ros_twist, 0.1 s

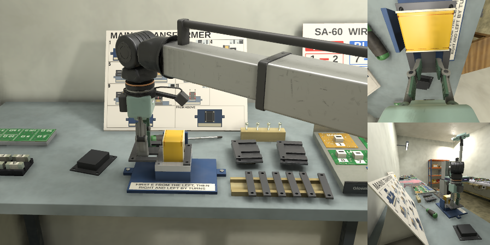R 712 -532 74, 0 1 -100, 0 100 1, 31. Base. Camera 566 285 505, 6 -91 -41, -100 -6 -2

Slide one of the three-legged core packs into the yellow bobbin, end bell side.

twist: {linear: {x: 0.000, y: 0.000, z: 0.000}, angular: {x: 0.00, y: 0.00, z: 0.00}}
gripper: {position: 0.000}
cmd_vel: {linear: {x: 0.000, y: 0.000}, angular: {z: 0.00}}
